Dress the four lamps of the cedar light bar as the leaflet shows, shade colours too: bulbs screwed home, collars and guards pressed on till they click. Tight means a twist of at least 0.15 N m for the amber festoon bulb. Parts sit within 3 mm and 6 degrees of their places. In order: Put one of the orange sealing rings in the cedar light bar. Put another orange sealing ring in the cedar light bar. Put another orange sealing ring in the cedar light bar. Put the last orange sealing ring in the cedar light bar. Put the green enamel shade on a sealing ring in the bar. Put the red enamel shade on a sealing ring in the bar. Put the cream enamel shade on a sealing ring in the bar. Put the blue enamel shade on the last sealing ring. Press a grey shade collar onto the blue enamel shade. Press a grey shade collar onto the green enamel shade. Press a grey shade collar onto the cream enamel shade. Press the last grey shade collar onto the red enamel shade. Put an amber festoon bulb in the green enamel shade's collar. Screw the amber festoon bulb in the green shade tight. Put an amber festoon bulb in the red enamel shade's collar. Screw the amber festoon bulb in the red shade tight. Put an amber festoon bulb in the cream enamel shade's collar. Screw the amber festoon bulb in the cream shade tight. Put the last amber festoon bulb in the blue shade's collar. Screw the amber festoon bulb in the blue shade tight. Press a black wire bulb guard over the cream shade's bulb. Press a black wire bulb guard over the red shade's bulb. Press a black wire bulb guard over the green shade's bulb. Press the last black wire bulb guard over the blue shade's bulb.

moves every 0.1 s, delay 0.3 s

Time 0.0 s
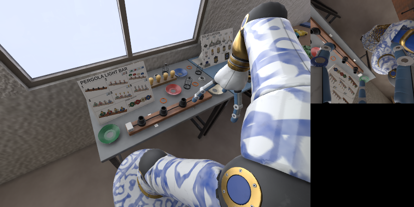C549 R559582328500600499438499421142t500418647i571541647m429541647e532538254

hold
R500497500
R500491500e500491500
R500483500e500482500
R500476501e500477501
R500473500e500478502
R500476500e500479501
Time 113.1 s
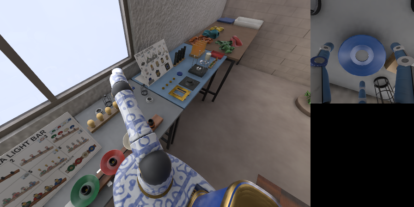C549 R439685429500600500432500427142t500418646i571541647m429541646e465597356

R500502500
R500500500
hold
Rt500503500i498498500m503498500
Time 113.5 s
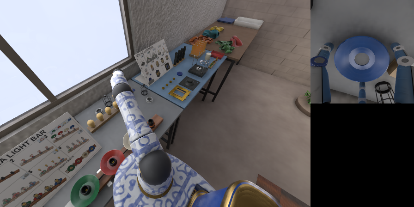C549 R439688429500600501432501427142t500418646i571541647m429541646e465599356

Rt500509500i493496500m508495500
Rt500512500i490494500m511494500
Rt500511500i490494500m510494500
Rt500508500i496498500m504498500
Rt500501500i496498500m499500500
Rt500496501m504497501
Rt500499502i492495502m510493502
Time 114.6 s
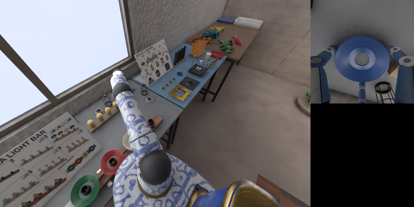C549 R439688429500600501432501427123t500427647i558533647m441534647e465599356

R509469490
R517461480500501500500m508495501
R524457472500503500500e504439476
R528456467499506500500e507441470
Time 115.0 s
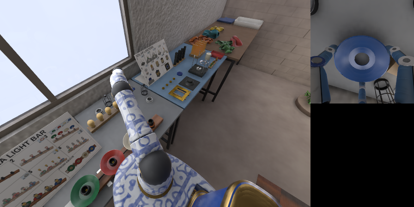C549 R441682428500600501432501427121t500428647i558533647m441534647e465589354

R530458465499508500500
R532469463499508500500
R534480460498509499500
R537491456498510499500
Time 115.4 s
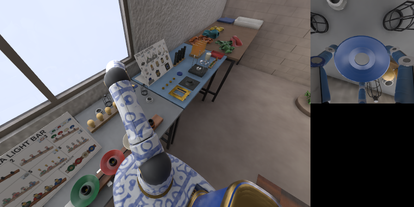C549 R451664416499600501428500431121t500428647i558533647m441533647e469563342

R541497452499511500500
R543499450499512500500e517471470
R543500450498512499500
R541502451498511499500
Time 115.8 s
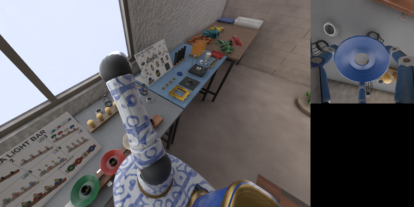C549 R466657398499600501419500441121t500428647i557533647m441533647e477547328

R541504453499510499500
R536508458499508500500
R529512466499505500500
R519514478
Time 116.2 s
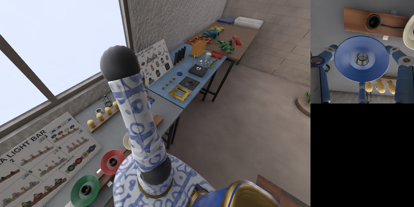C549 R483657377499600501410500455121t500428647i557533647m441533647e485537316

R511514488
R504511495499500499500
R502506498
hold
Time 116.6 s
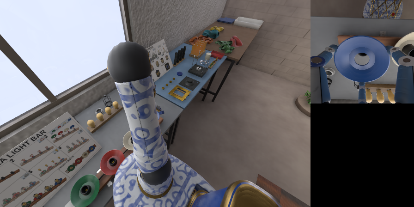C549 R494662365499600501408499461121t500428647i557533647m441533647e489536315

Rt500505501i493495501m508494501
hold
hold
hold
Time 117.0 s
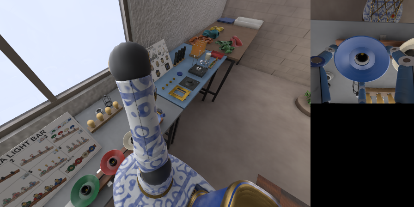C549 R495665364500600500408500461121t500428647i558532647m441533646e489536316

R499501500501500499500
R498502500502500498500
R499505499
R500507499
R500510500
R500512500
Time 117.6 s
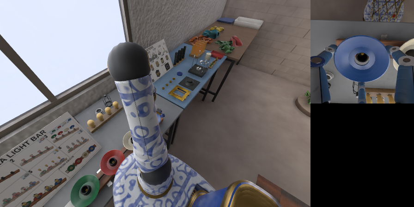C549 R494666364501600502408502461121t500428647i558532647m441532646e488537316

R500514500
R500514500
R500512500
R500508500
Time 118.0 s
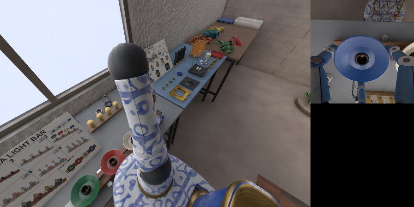C549 R494670364501600502408502461121t500428647i558532647m441532646e487539321

R500504500
hold
hold
R500499500t500503501i497498501m504497501
